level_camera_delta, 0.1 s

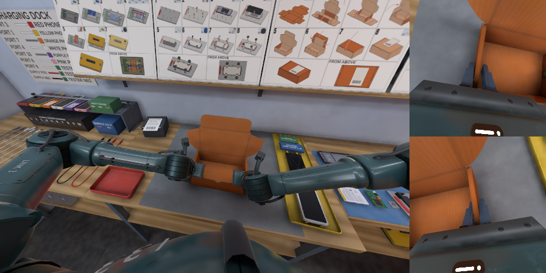R 164 481 323, 13 74 66, 98 0 -19, 9. L -44 465 344, 14 81 57, 97 0 -24, 18. Base. Camera 510, 0 65 76, 100 0 0

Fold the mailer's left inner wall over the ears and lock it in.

R500500499498499500511 L499501500499500500500 B500500500
